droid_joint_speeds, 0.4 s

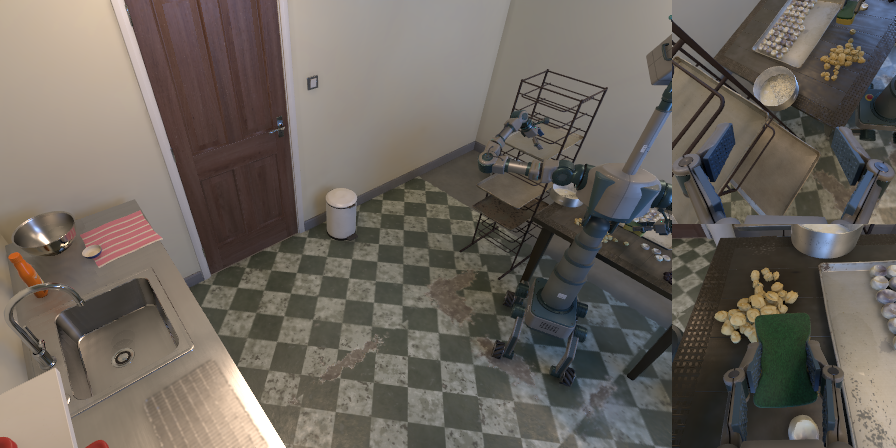R joints 70 91 -119 129 -32 12 -105, 284 -245 847, 34 74 -58, 91 -42 1, 45. L joints -4 80 32 115 124 -80 118, 384 345 1161, 30 -69 -66, -95 -13 -30, 96. Torso joints 375. Base. Camera -1864 485 2256, 67 34 -66, 45 -89 0

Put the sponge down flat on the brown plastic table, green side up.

[0.00, 0.00, 0.00, 0.00, 0.00, 0.00, 0.00, 0.56, 0.00, 0.00, 0.00, 0.00, 0.00, 0.00, 0.00, 0.00, 0.000, 0.000, 0.000, 0.000]
